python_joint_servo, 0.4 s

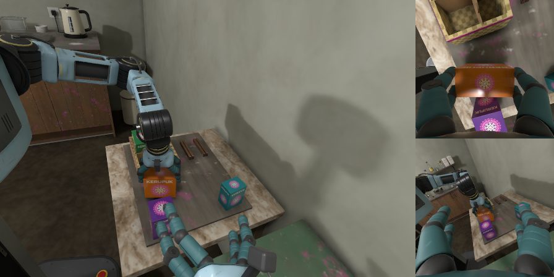R joints 38 37 -16 80 -57 92 -140, 503 -162 1054, -10 98 -16, 93 4 -36, 112, tips 19 -66 131, 19 66 131, -19 66 131, -19 -66 131. L joints 75 34 -88 110 -108 101 73, 414 133 877, 1 24 -97, 100 -4 0, 93, tips 19 55 133, 19 -55 133, -19 -56 133, -19 56 133. Torso joints 683. Base. Camera 452 -352 1360, 16 80 -57, 99 -13 10
right.servo_j([0.657, 0.647, -0.286, 1.391, -0.998, 1.605, -2.440])
right.gripper.move(0.112)
right.move_thumb(0.019, -0.066, 0.131)
right.move_index(0.019, 0.066, 0.131)
right.move_middle(-0.019, 0.066, 0.131)
right.move_ring(-0.019, -0.066, 0.131)
left.servo_j([1.312, 0.602, -1.538, 1.912, -1.885, 1.762, 1.270])
left.gripper.move(0.093)
left.move_thumb(0.019, 0.055, 0.133)
left.move_index(0.019, -0.055, 0.133)
left.move_middle(-0.019, -0.056, 0.133)
left.move_ring(-0.019, 0.056, 0.133)
torso.move(0.683)
base.move(0.000, 0.000, 0.000)

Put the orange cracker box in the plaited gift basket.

right.servo_j([0.664, 0.649, -0.285, 1.396, -0.995, 1.604, -2.429])
left.servo_j([1.510, 0.830, -1.551, 2.107, -1.762, 1.772, 0.959])
left.gripper.move(0.078)
left.move_thumb(0.019, 0.043, 0.135)
left.move_index(0.019, -0.034, 0.135)
left.move_middle(-0.019, -0.034, 0.135)
left.move_ring(-0.019, 0.034, 0.136)
torso.move(0.678)
